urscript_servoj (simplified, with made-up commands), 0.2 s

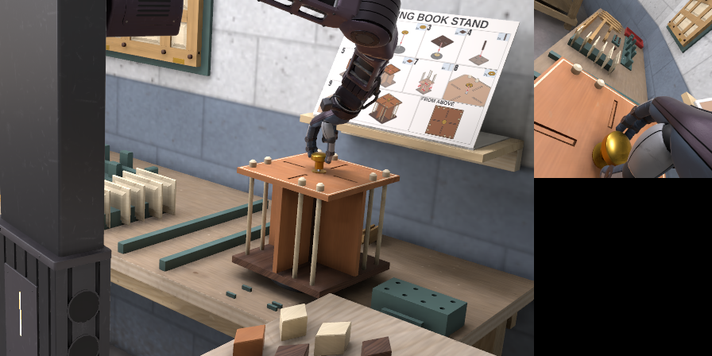R joints 72 41 -110 85 114 -31 -58, 472 -98 285, 0 0 -100, 16 99 0, 40, tips 13 13 105, 20 66 106, 5 65 106, -8 34 55, -18 33 50. Torso joints 923. Base. Camera -729 -1256 696, 65 71 -27, 75 -66 6
servoj([1.2565, 0.7077, -1.9111, 1.4763, 1.9897, -0.5374, -1.0179])
rq_move(128)
set_thumb([0.013, 0.013, 0.105])
set_index([0.020, 0.066, 0.106])
set_middle([0.005, 0.065, 0.106])
set_ring([-0.008, 0.034, 0.055])
set_little([-0.018, 0.033, 0.050])
set_torso([0.923])
set_base([0.000, 0.000, 0.0000])

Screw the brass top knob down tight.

servoj([1.2042, 0.6290, -1.7973, 1.2940, 2.1251, -0.8428, -1.4514])
rq_move(165)
set_thumb([0.013, 0.019, 0.105])
set_index([0.020, 0.060, 0.106])
set_middle([0.006, 0.059, 0.106])
set_little([-0.017, 0.033, 0.050])
set_base([0.000, 0.000, -0.0003])
